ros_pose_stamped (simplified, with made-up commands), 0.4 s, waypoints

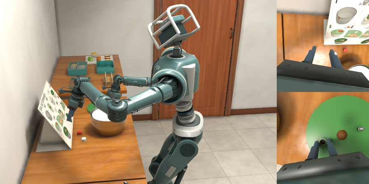R 481 -254 27, 24 24 -94, 70 -72 -1, 27. L 554 278 221, 35 4 -94, 10 -100 0, 45. Base. Camera -59 1721 1007, 16 -91 -39, -99 -17 0
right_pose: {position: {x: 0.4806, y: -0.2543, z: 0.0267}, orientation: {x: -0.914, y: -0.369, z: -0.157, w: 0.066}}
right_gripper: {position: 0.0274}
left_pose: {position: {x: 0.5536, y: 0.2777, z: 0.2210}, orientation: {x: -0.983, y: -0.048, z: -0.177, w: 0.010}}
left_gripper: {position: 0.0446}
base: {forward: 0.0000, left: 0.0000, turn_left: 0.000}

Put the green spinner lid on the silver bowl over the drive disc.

right_pose: {position: {x: 0.4807, y: -0.2544, z: 0.0376}, orientation: {x: -0.915, y: -0.365, z: -0.156, w: 0.065}}
right_gripper: {position: 0.0000}
left_pose: {position: {x: 0.5536, y: 0.2777, z: 0.2211}, orientation: {x: -0.983, y: -0.048, z: -0.177, w: 0.010}}
base: {forward: -0.0001, left: 0.0000, turn_left: 0.000}
